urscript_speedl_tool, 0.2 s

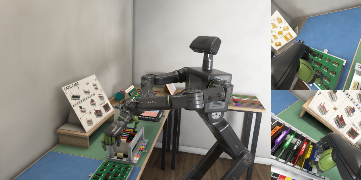R -20 594 1313, -3 100 -1, -94 -3 34, 20, tips 14 23 124, 17 71 125, 6 45 63, -10 43 56, -22 42 51. L -107 569 1046, -1 100 0, 80 1 60, 39, tips 15 -10 124, 15 -84 125, 7 -43 74, -10 -40 66, -22 -39 59. Base. Camera 702, 0 26 97, 100 -2 0

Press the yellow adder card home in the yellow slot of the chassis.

speedl(in_tool([0.006, 0.006, -0.048, 0.00, 0.00, 0.00]), a=5) # right
rq_move(238) # right
set_thumb([-0.015, -0.133, 0.047]) # right
set_index([-0.014, 0.140, 0.057]) # right
set_middle([0.000, 0.000, 0.000]) # right
set_ring([0.000, 0.000, 0.000]) # right
set_little([0.000, 0.000, 0.000]) # right
speedl(in_tool([0.002, -0.006, 0.005, 0.00, 0.00, 0.00]), a=5) # left
rq_move(153) # left
set_thumb([0.000, 0.000, 0.000]) # left
set_index([0.000, 0.000, 0.000]) # left
set_middle([0.000, 0.000, 0.000]) # left
set_ring([0.000, 0.000, 0.000]) # left
set_little([0.000, 0.000, 0.000]) # left
set_base([0.000, 0.000, 0.00])
